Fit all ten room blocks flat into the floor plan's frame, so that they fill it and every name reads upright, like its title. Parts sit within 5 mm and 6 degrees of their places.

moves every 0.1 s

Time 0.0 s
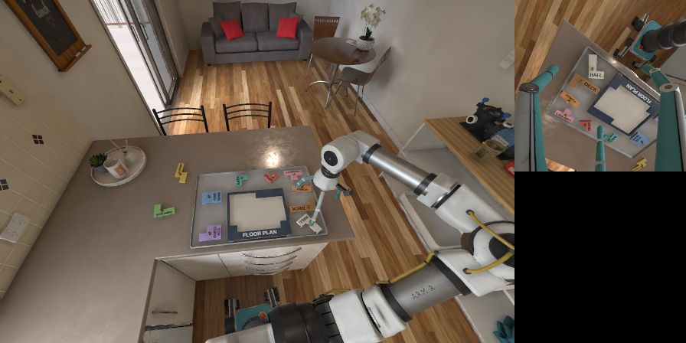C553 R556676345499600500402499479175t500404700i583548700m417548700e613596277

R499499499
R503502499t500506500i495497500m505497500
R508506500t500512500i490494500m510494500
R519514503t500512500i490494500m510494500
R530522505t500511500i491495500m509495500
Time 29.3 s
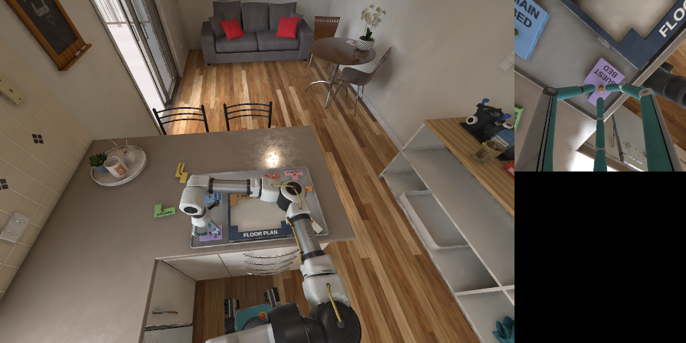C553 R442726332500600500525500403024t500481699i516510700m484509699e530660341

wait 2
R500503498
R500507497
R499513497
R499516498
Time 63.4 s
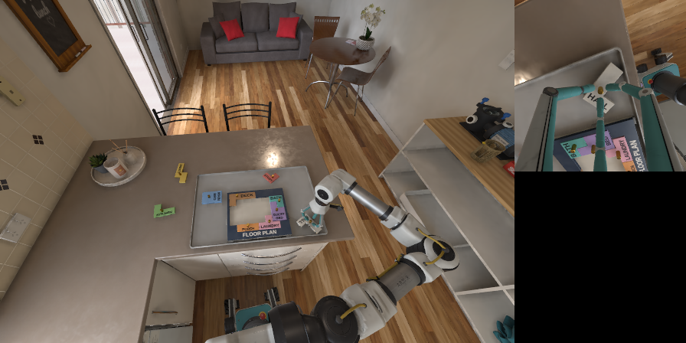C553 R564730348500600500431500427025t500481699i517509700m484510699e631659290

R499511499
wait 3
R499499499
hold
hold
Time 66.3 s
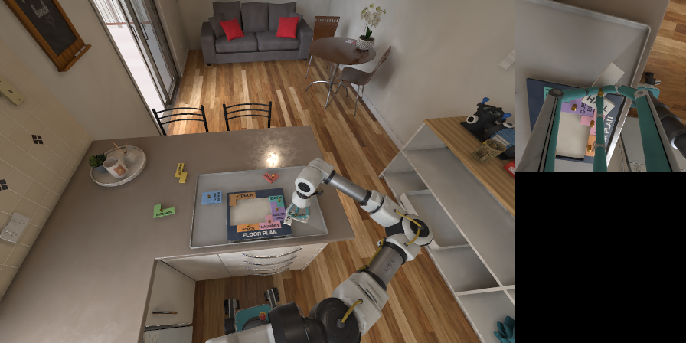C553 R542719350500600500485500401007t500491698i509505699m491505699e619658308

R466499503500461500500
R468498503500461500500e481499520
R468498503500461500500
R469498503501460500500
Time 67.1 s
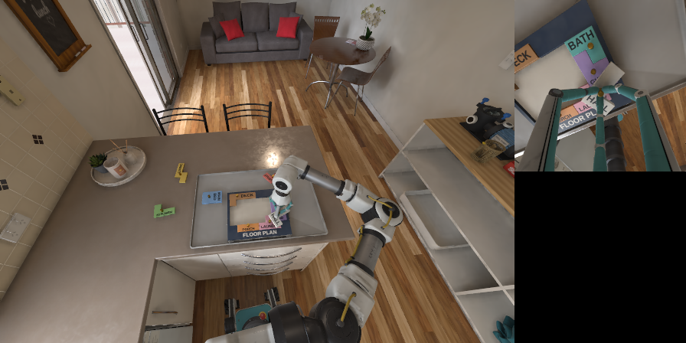C553 R522720353501600500567500426007t500491698i509505699m491505699e604659323

R468499503500461499500t500512496m521491491
R467498503500461500500
R466498503500460500500e475498516
R464498503501460500500
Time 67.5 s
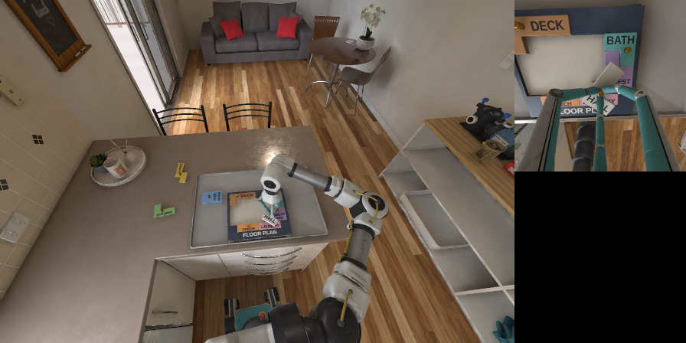C553 R512720355501600500593499462007t500491698i509505699m491505699e595659329

R462499503501461500500
R459499504501462500500
R461501504500466500500
R467504503500472500500
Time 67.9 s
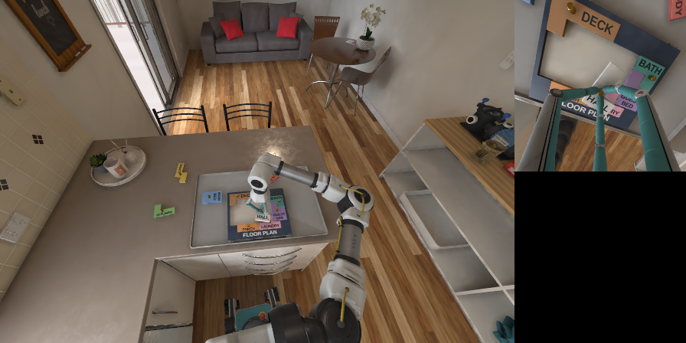C553 R499720356501600501600499505007t500491698i509505699m491505699e584658335

R477506502500480500500
R488507500501488500500
R495505499501494500500
hold
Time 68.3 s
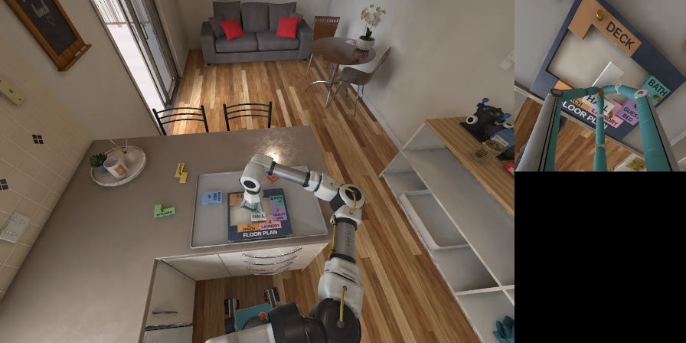C553 R494722357501600501597499523007t500491698i509505699m491505699e580659337

R499500499500499500500
hold
Rt500511496i479492492m521491491
hold
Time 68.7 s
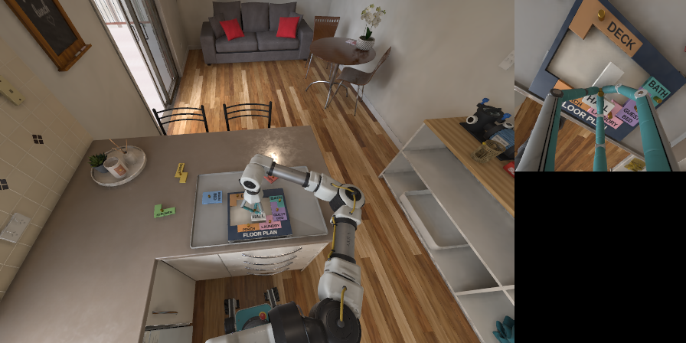C553 R494723357501600501597499524007t500491698i509505699m491505699e580660337

R499499498
R499502499500500498500
R498505500499500497500i479490491
R498509500
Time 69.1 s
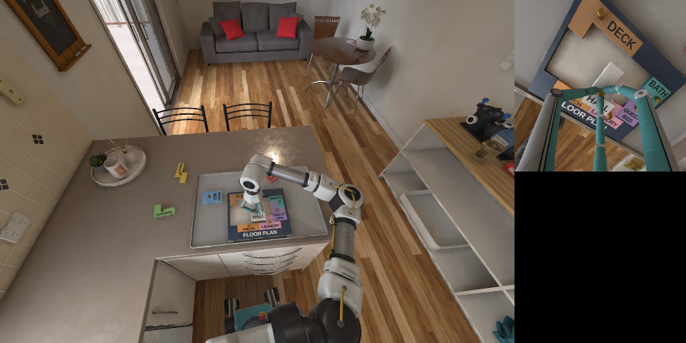C553 R494724357502600501597498524007t500491698i509506699m491505699e578660337

R498512500499501498500
R498512499
R499511499
R499509499500500500500
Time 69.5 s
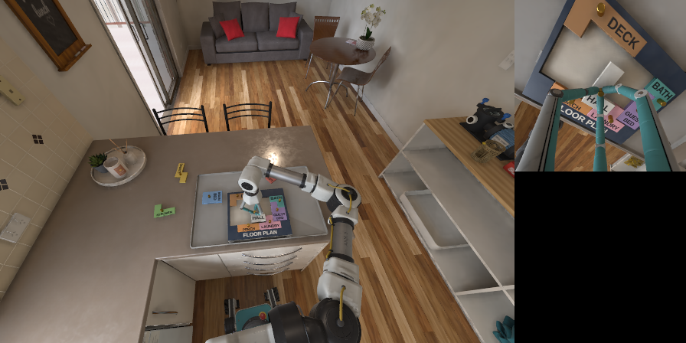C553 R494728357504600500597496523007t500491698i509506699m491505699e577662338

R499507498
R501505497
R502503496
R502502496
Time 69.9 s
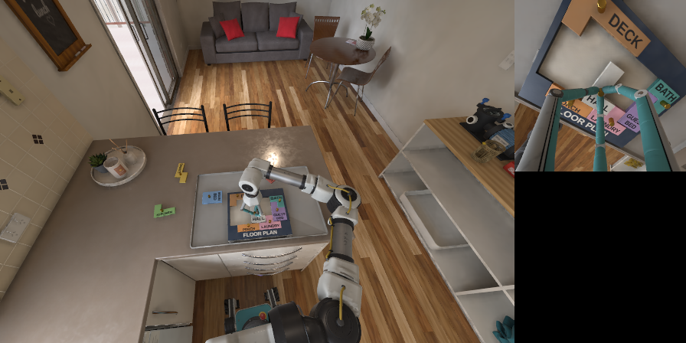C553 R494730357504600500597496523007t500491698i509506699m491505699e578663337

R501502497
hold
hold
hold
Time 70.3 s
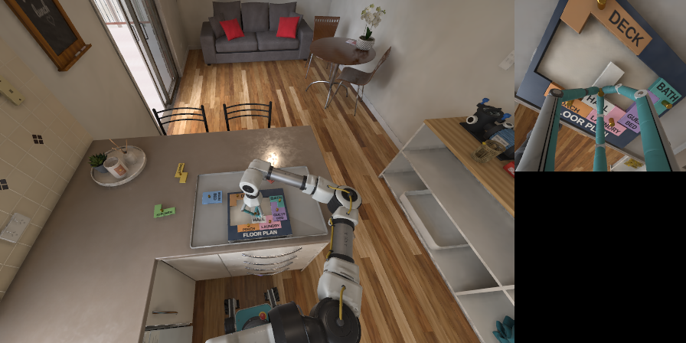C553 R494731356504600500597496523007t500491698i509506699m491505699e578663337

hold
R499498499t500505498i489495496m511496496
R499497499t500501500i500500501m500500501
R499495499t500499500i501500500m499500500
R499494499t500498500i501501500m499501500
R499493499t500498500i501501499m499501499
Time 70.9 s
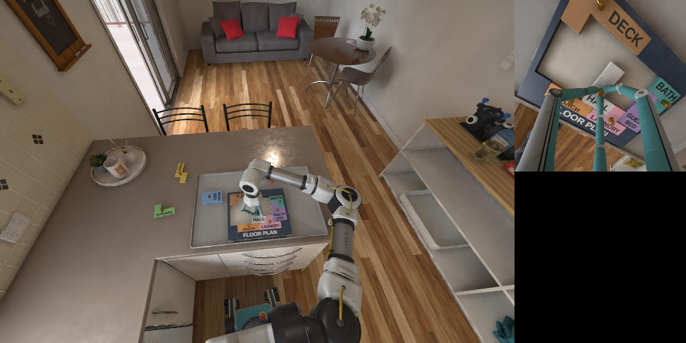C553 R494730356504600500597496523011t500489698i511507700m489506700e578663337

R499491498t500497499i502501499m498501499
R499488498t500495501i505503500m495503500
R500486499t500495501
R503485502t500496501i503501500
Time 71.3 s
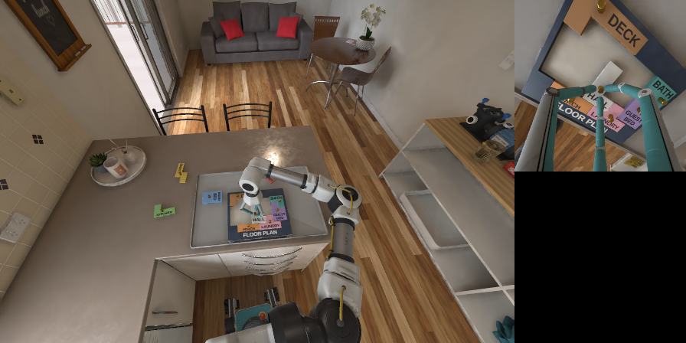C553 R494727356504600500597496523021t500484699i515509700m485509700e578661337

R508485506500501500500i501500500
R521488517499502501500
R534492527499503501500t500499500
R546496536499504502500
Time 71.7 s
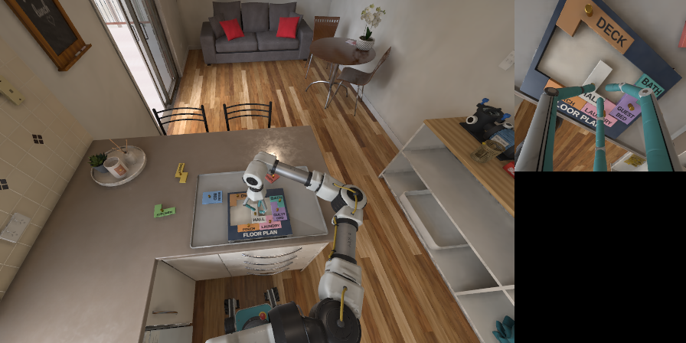C553 R500723361503600499598497521024t500482699i516509699m484509700e582660336

R552498540498505502500
R554498542498505503500
R554497543498506503500
R554496543499506503500
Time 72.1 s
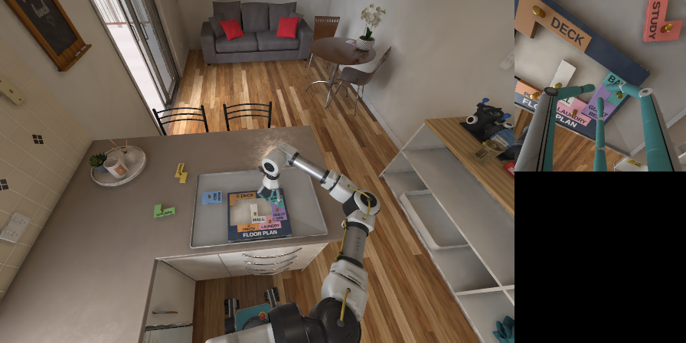C553 R516723375500600496599501516024t500481699i516509699m484509700e592660331

R553495542499506502500
R554495542499506502500
R553495542499505502500e509496495
R550495540499505502500e505494497
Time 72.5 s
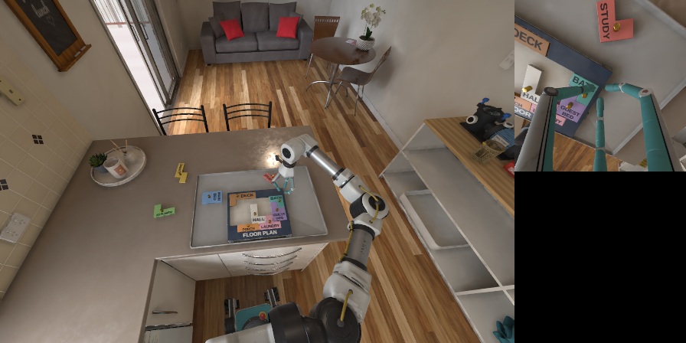C553 R533722389496600494599504509024t500481699i516509699m484509700e597660328

R546495536499504502500
R535495528
R525496519500502500500
R515497511
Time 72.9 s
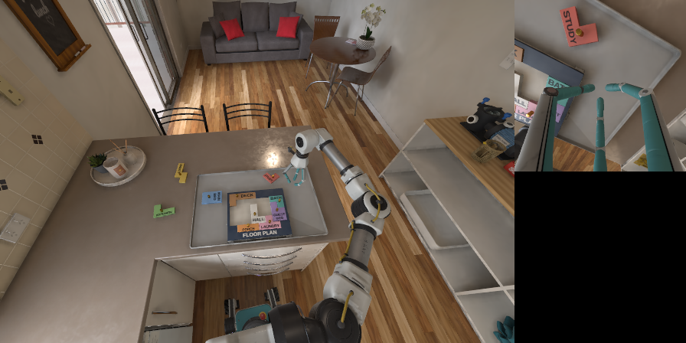C553 R546720400494600493600507505024t500481699i516509699m484509700e596658328

R508498506
hold
hold
R499498499
hold
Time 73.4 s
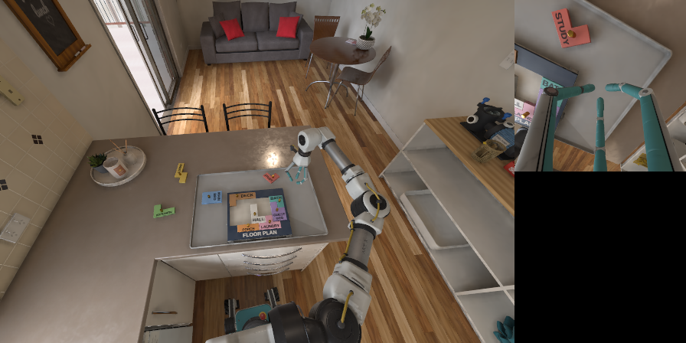C553 R549720402494600493600506505024t500481699i516509699m484509700e596657328

hold
hold
hold
B500501506
B500502517
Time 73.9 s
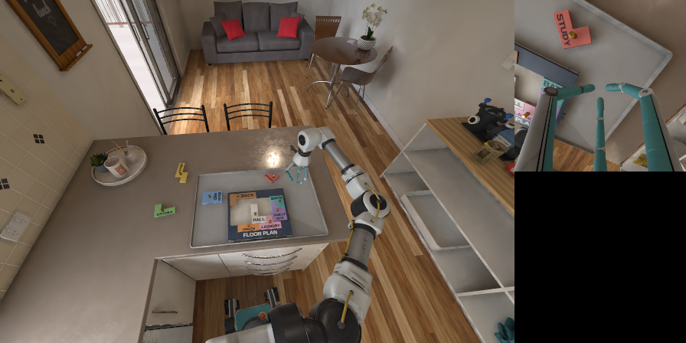C553 R548720402494600494600506505024t500481699i516509699m484509700e596657328

B500504531
R497499499500500500500 B500506543
B499508554
R498498498 B499509564
